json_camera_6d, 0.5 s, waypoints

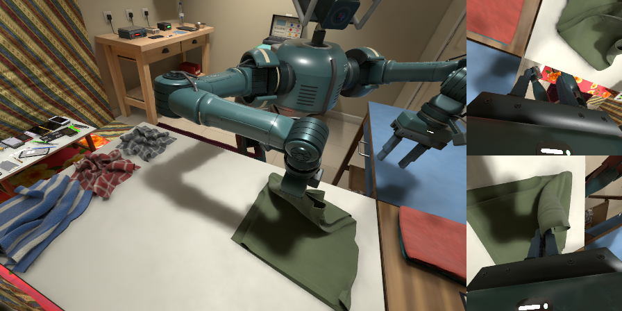R 154 87 549, 13 55 82, 45 -78 44, 7. L 424 10 584, -25 73 64, -94 -34 2, 50. Base. Camera 1275, 7 -78 -62
{"right": {"position": [0.154, 0.087, 0.549], "rotation": [-0.884, -0.309, 0.350, 0.447, -0.776, 0.445], "gripper": 0.007}, "left": {"position": [0.424, 0.010, 0.584], "rotation": [-0.227, 0.594, -0.772, -0.941, -0.338, 0.017], "gripper": 0.050}, "base": [0.000, 0.000, 0.000]}

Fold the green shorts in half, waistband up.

{"right": {"position": [0.131, 0.123, 0.540], "rotation": [-0.978, -0.033, 0.205, 0.131, -0.862, 0.490], "gripper": 0.007}, "left": {"position": [0.424, 0.009, 0.584], "rotation": [-0.227, 0.594, -0.772, -0.941, -0.337, 0.016], "gripper": 0.050}, "base": [0.000, 0.000, 0.000]}
